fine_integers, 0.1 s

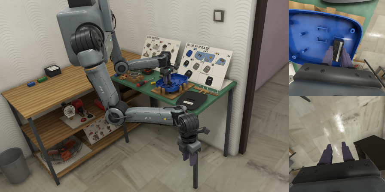R 433 -445 123, 0 0 -100, 58 -82 0, 32. L 400 400 88, 0 0 -100, -73 -69 0, 27. Base. Camera 321 -1218 933, -6 86 -51, 99 0 -11
43257,-44489,12311,-29926,-9505,-6,3210,39991,40014,8785,28859,-12406,11,2687,0,0,0

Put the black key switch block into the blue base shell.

43256,-44475,12307,-29924,-9505,-6,3210,40027,40132,8224,28905,-12306,19,18,3,0,0
